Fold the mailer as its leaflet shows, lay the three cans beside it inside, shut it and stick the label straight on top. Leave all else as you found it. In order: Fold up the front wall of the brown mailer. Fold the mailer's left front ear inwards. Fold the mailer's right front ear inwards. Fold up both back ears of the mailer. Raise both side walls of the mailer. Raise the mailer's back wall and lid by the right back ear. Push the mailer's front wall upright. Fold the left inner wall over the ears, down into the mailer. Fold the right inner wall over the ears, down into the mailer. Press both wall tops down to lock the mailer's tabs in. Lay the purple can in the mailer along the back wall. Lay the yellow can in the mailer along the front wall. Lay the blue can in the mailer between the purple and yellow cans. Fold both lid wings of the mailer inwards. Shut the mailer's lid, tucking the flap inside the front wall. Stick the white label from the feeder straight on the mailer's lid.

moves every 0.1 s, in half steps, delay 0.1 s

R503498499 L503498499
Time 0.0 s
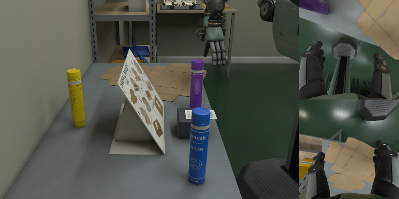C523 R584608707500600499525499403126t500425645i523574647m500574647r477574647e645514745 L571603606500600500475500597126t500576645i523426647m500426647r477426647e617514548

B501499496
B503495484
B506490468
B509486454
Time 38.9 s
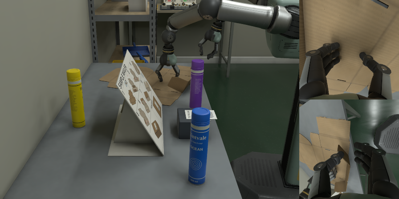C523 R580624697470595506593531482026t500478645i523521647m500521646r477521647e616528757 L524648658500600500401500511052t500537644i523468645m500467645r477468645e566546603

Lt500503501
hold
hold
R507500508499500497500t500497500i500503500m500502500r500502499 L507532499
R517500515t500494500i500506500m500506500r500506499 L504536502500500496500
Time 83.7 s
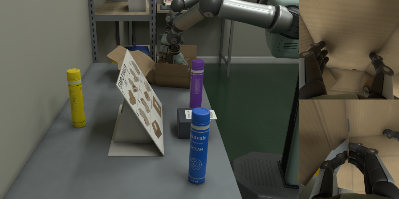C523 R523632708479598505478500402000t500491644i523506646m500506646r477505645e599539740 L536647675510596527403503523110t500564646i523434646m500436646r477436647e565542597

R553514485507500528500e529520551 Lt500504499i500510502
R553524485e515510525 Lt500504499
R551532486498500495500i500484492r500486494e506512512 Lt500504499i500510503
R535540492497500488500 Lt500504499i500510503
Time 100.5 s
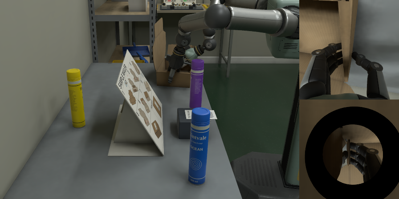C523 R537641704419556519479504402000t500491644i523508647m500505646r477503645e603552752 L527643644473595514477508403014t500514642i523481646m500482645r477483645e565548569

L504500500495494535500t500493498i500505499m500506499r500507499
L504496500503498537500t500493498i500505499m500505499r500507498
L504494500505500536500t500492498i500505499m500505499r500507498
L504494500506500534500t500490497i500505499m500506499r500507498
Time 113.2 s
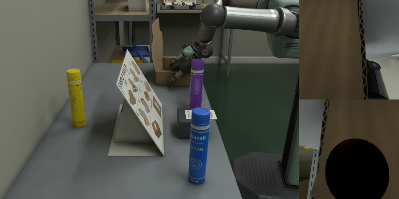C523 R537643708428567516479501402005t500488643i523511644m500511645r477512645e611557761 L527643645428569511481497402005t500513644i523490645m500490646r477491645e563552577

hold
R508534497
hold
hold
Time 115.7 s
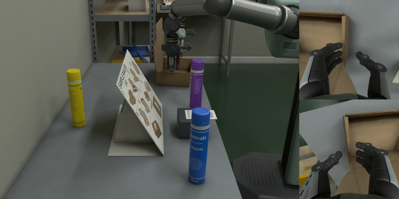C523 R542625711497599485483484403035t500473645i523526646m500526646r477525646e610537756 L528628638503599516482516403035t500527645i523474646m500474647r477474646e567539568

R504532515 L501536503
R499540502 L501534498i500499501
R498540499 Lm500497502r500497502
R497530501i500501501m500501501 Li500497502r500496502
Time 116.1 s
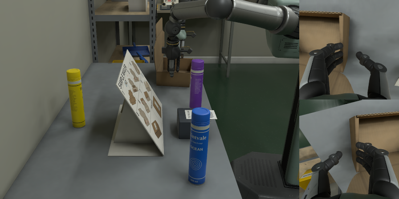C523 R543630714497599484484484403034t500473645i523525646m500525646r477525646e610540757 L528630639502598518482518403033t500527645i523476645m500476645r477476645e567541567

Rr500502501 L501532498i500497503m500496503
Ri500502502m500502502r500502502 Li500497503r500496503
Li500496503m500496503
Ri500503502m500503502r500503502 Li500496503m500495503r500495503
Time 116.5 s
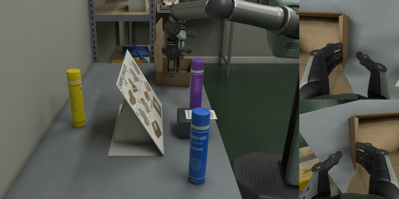C523 R543630714496598482484482403034t500473645i523525645m500525645r477525645e610541757 L528630639502598518482518403034t500527645i523476645m500476646r477476646e567541567

Rt500499500i500504502m500504502r500504502 Lt500501500i500495503m500494503r500494503
R500512500504500497500t500495500i500508502m500508502r500509502 L503516499496498500500t500504500i500491502m500490502r500490502
R502490496500498500500t500492500i500513502m500514502r500514502 L507492499498498499500t500508500i500486502m500485502r500485502
R510464502495498502500t500489500i500518501m500518501r500518501 L525472499499500502500t500511500i500481501m500480501r500480501
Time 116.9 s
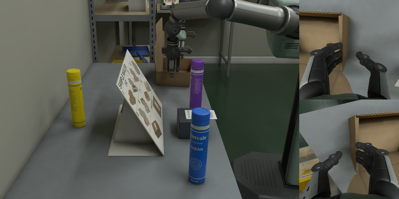C523 R543630714497598482484481403039t500471645i523528647m500528647r477528647e611541758 L528630638503598519483519403039t500529645i523472647m500472647r477472647e567541565

R529434518488500503500t500488500m500514500r500514500 L548452496500500504500t500512500m500486499r500486499
R550410535479502503500t500487500i500509499m500509499r500509499e568476557 L579442478501500507500t500513500i500491498e526468446
R557400547473502505500t500487500i500508499m500507499r500507499e582480561 L601446459502502510500t500513500i500493499m500494499r500494499e537472422
R549408545473500505500t500487500i500509500m500508500r500508500e575488551 L601458437504502511500t500512500i500493499m500494499r500493499e547486405
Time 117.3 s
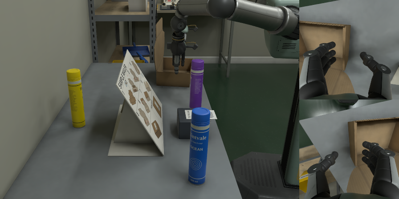C523 R549615719494595470484469406068t500458645i523544647m500544647r477544647e626536769 L540621635499598520482519403069t500542645i523456647m500455647r477455647e573535552

R538426536477500502500t500487500i500510500m500510500r500510500 L588470418504502511500e558500395
R521454521485500499500t500488500i500511500m500511500r500511500 L571482401504502511500r500497500e571512387
R509480509 L562490388504502511500m500498500e585530381
L552498381506504512500e602544382
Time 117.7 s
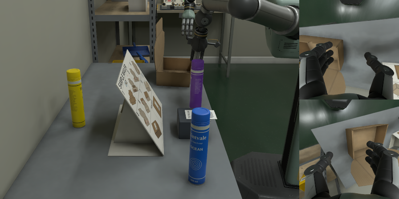C523 R556602726492590457485456411090t500446645i523554647m500554647r477554647e635536775 L557615620491597522479520404082t500551645i523450647m500450646r477450647e584536534

R502500496500500500500 L542504378505504513500
L535508375503502517500
L524510379504502520500
L521514381506504520500
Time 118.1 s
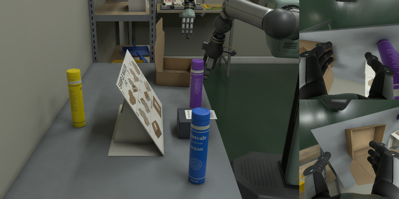C523 R556601726493590456485456412098t500442645i523558647m500558647r477558647e635535775 L566615594481594527475521406084t500552645i523450646m500450646r477450647e610549509

L515516390507504523500
L512518391507502528500e671586484
L510516399507502537500e687564507
L512516404506502543500e697538529
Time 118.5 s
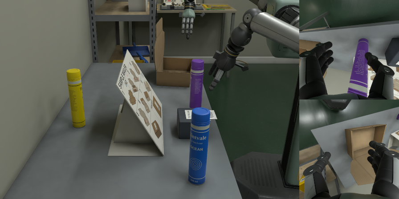C523 R556602726493590456485456412099t500441645i523558647m500558647r477558647e635536775 L569619566462586533467521408084t500552645i523450646m500449646r477450647e658574500

L511512426509502551500e692522553
L512508451509502560500e680536578
L512504475508500557500e641550585
L509498500507500545500e592534568
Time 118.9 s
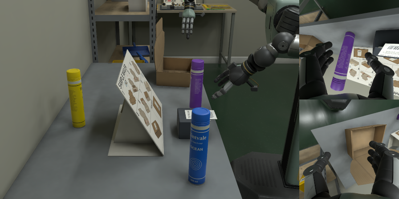C523 R556601725492590456485456412099t500441645i523558647m500558647r477558647e635535775 L570621552433563539459513410084t500552645i523450646m500449646r477450647e695581514

L505498513506500538500e560478537
L506498520505498536500e540432514
L505498522505496536500e522444506
L498496523507496537500e508492506
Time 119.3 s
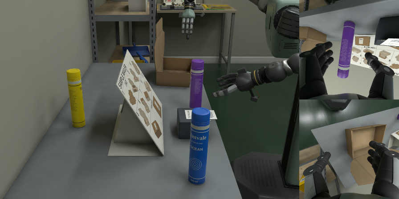C523 R556602726493590456485456412099t500441645i523558647m500558647r477558647e634535774 L571620554418540541457504410084t500552645i523450646m500449646r477450647e705573519

L496498518505498527500e500516504
Le501512503
L501500503501500503500
L502500501
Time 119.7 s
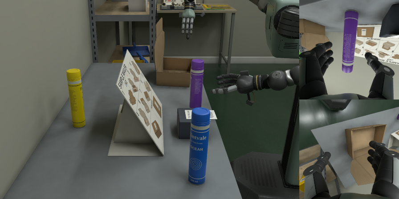C523 R556602726493590456485456412099t500441645i523558647m500558647r477558647e634536774 L570620557412526540458500409084t500552645i523450646m500449646r477450647e705575520

hold
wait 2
R504498502 L502500496
hold
hold
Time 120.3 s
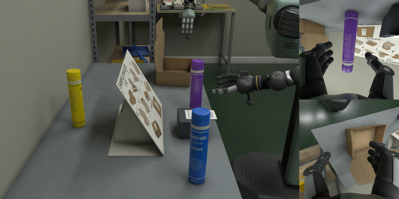C523 R556602726492590456485456412099t500441645i523558647m500558647r477558647e635536775 L570620557412526540458500409084t500552645i523450646m500449646r477450647e705575520

L499498502t500499500i500501500m500501500e494498495
L475502510t500495500i500504500m500504500r500503500e460494468
L453506520t500494500i500505500m500508500r500507500e427488443
L442510525t500496500i500505500m500505500r500510500e406488438
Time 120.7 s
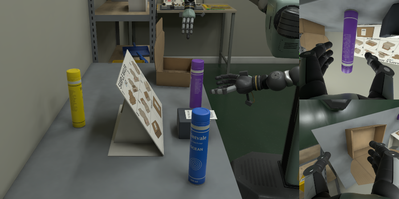C523 R556601726492590456485456412099t500441645i523558647m500558647r477558647e635535775 L566620559412526540458500409080t500550645i523452646m500451646r477451647e697574514

L442508525i500505500m500505500r500504500e400488444
L446506525t500499500i500505500m500505500r500505500e409502459
L453506524t500498500i500505500
L471500515t500497500
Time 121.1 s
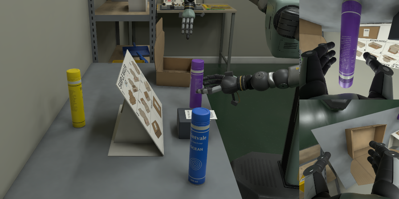C523 R556602726493590457485456411099t500441645i523558647m500558647r477558647e635536775 L553622564412526541458500409071t500547645i523457646m500458646r477458647e678574504

Lt500496500
Lt500498500m500501500
Lt500493500i500504500m500504500r500504500
Lt500498500i500501500m500501500r500500499
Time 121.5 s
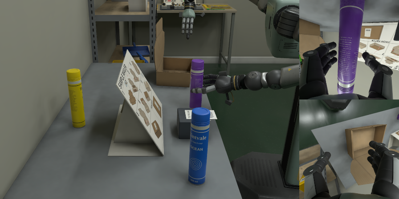C523 R556601726492590456485456412099t500441645i523558647m500558647r477558647e635536775 L551622565412526540458500409066t500544645i523460646m500460646r477460647e677574504

Lt500495500i500502500m500502500r500502500
Lt500498500i500502500m500502500r500502500
Lt500495500i500505500m500505500r500505500
Lt500495500i500505500m500505500r500505500
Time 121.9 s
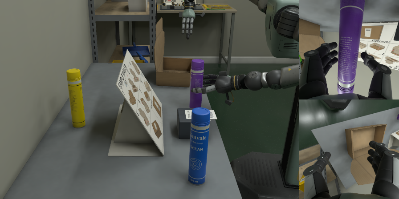C523 R556602726493590456485456412099t500441645i523558647m500558647r477558647e635536775 L551623565412526540458500409059t500540645i523463646m500463647r477463647e677574504

Lt500495500i500505500m500505500r500505500
Lt500495500i500505500m500505500r500505500
Lt500495500i500505500m500499500r500505500
Lt500495500i500505500r500505500
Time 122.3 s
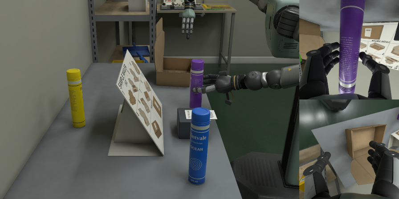C523 R556602726493590456485456412099t500441645i523558647m500558647r477558647e635536775 L551622565412526540458500409050t500534645i523468647m500466647r477469647e677574504

Lt500499500i500501500m500501500r500501500
Lt500487497i500506499m500508499r500506499
Lt500475492i500513497m500515497r500513497
Lt500466487i500519495m500518496r500518495
Lt500468488r500518495
